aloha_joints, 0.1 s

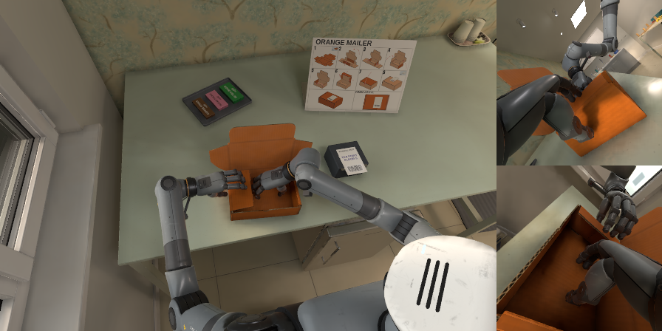R joints 35 23 -43 102 54 -71 -22, 526 45 1019, 5 -1 -100, 20 98 0, 62, tips 16 8 124, 27 88 125, 6 86 125, -16 89 121. L joints 18 28 5 89 105 -90 -80, 545 174 1072, 14 -66 -74, 8 75 -65, 69, tips 17 -5 124, 28 -92 125, 6 -90 124, -16 -90 121. Torso joints 811. Base. Camera 78 243 1938, 53 -14 -84, -23 -97 2
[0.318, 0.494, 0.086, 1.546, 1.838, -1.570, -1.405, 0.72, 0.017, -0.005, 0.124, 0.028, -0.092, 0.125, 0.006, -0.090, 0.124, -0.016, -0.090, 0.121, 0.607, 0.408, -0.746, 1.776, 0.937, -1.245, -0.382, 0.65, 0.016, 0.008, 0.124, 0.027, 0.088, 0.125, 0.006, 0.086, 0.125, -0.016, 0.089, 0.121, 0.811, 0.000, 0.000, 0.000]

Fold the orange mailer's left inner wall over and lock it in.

[0.354, 0.549, -0.008, 1.579, 1.759, -1.550, -1.348, 0.46, 0.018, -0.024, 0.123, 0.027, -0.081, 0.126, 0.006, -0.083, 0.124, -0.016, -0.085, 0.121, 0.603, 0.406, -0.751, 1.763, 0.939, -1.235, -0.394, 0.60, 0.017, 0.011, 0.124, 0.027, 0.086, 0.125, 0.006, 0.087, 0.125, -0.016, 0.089, 0.121, 0.810, 0.000, 0.000, 0.000]
